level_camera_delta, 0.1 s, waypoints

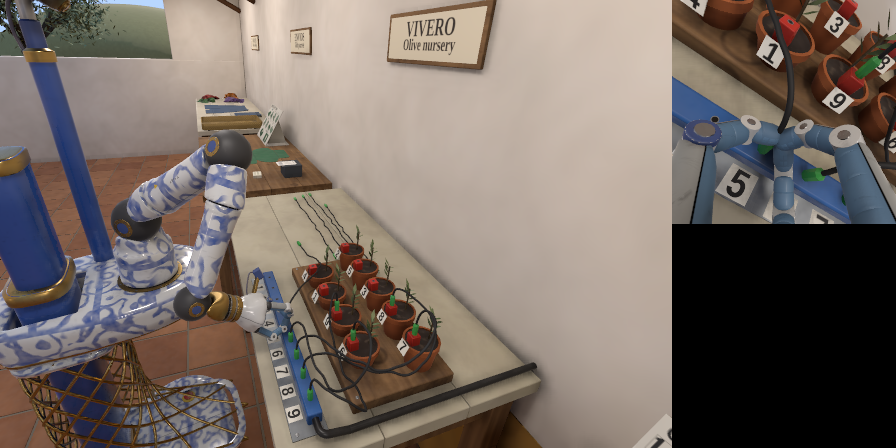R -101 613 689, 75 51 43, 49 1 -87, 0, tips 0 -11 132, 0 0 132, -8 4 131. Base. Camera 680, 1 45 89, 100 -3 0

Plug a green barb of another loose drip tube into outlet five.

R499510500500500500520t500520483i475486470m524487474 B500500500
